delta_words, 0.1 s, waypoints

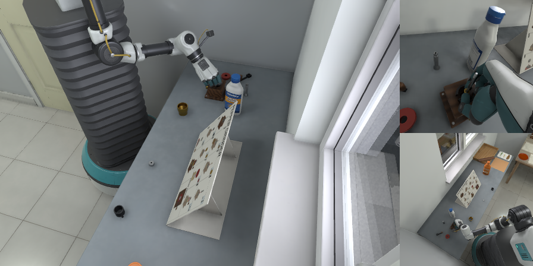R 60 809 1005, 34 92 18, 47 0 -88, 1, tips 17 34 106, 18 56 108, 6 44 68, -10 42 60, -21 40 55. Base. Camera 873, -1 75 66, 100 2 0

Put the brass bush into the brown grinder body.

R right 1 tipaway 0 open 7t500493501i499508499m500500500r500500500l501500500 B500500500
